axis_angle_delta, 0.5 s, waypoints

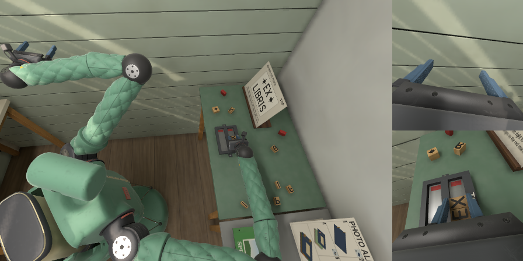R 834 -147 897, 43 64 -64, 83 -56 0, 41. L 240 669 1345, 67 74 -7, 73 -67 -10, 110. Base. Camera 298 -349 1947, 32 33 -89, 76 -65 4

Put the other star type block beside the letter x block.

right position: 0.0 0.1 0.4; rotation: -0.99 -0.01 0.10 0.1; gripper: 5.6
left position: 0.0 0.0 0.0
